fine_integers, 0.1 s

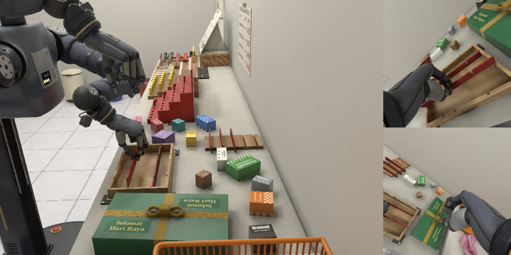R 456 -361 324, 0 0 -100, 100 0 0, 14, tips 15 32 125, 24 61 125, 6 61 126, -10 40 67, -21 39 60. L 416 -173 66, 6 9 -99, -100 -3 -7, 1, tips 15 -39 124, 23 -54 126, 6 -55 125, -10 -41 62, -22 -40 56. Base. Camera 629 -1097 535, -4 92 -38, 100 2 -4
45612,-36129,32413,-22210,-22207,-4,1377,1497,3221,12455,2367,6121,12539,602,6074,12555,-971,4002,6656,-2083,3923,5969,41646,-17264,6562,-21771,21142,199,105,1517,-3864,12415,2336,-5441,12589,643,-5497,12484,-1035,-4092,6189,-2177,-3998,5564,0,0,0

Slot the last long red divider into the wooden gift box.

45624,-36101,32418,-22213,-22210,-2,1349,1507,3233,12455,2292,6115,12558,599,6067,12557,-975,4006,6668,-2048,3926,5973,41661,-17269,6348,-21712,21088,259,0,1572,-4246,12309,2285,-5200,12512,627,-5308,12398,-1050,-4109,6197,-2105,-4017,5631,6,0,1
